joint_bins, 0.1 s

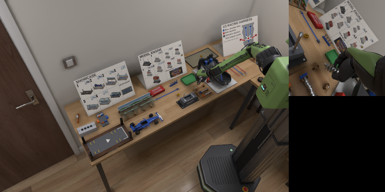R joints -38 55 98 -49 76, 265 -529 90, -13 -18 -98, 76 -65 2, 20, tips 15 29 124, 24 64 126, 6 64 125, -11 43 55. Torso joints 881. Base. Camera 822 728 1447, -5 -64 -77, -100 8 0

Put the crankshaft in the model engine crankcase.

129 130 128 129 107 16 128 128 128 128 128 128 128 128 128 128 128 128 128 128 128 128
